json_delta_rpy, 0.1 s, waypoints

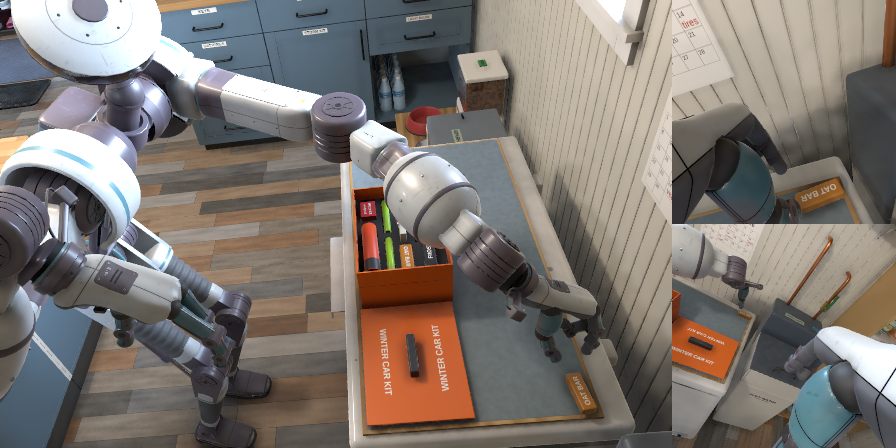R 427 -503 418, 0 -1 -100, 100 0 0, 119, tips 21 -14 152, 30 130 154, 6 130 155. L 996 -252 105, 16 -22 -96, -94 -34 -8, 20, tips 21 -30 153, 22 -86 155, 8 -54 93. Base. Camera 801 -865 1018, -22 69 -69, 97 19 -13

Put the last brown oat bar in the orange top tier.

{"right": {"position": {"x": -0.7, "y": 0.1, "z": -0.2}, "rotation": {"roll": 0.5, "pitch": 0.1, "yaw": 0.0}, "thumb": {"thumb_x": 0.0, "thumb_y": 0.1, "thumb_z": 0.0}, "index": {"index_x": 0.0, "index_y": -0.1, "index_z": 0.0}}, "left": {"position": {"x": 17.2, "y": -9.3, "z": -6.6}, "rotation": {"roll": -0.5, "pitch": -1.8, "yaw": 0.2}, "thumb": {"thumb_x": -0.3, "thumb_y": -0.2, "thumb_z": 0.0}, "index": {"index_x": -0.3, "index_y": 0.3, "index_z": -0.1}, "middle": {"middle_x": 0.0, "middle_y": -0.1, "middle_z": 0.2}}, "base": {"forward": -0.4, "left": -0.2, "turn_left": 0.0}}
